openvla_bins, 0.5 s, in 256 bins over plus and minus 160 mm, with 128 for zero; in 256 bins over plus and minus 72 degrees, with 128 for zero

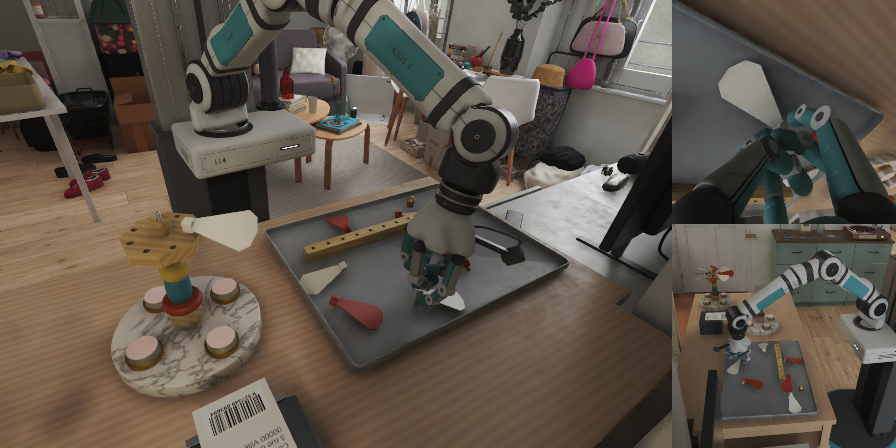R 131 103 567, -24 86 44, -97 -19 -17, 25, tips 0 29 98, 19 -6 147, 5 -15 115, -4 -17 114, -19 -6 146. Base. Camera 431, 3 -83 -56

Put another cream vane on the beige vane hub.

128 129 129 128 128 128 50 128 128 128 122 130 128 128 128 128 128 128 128 134 130 128 128 128 128
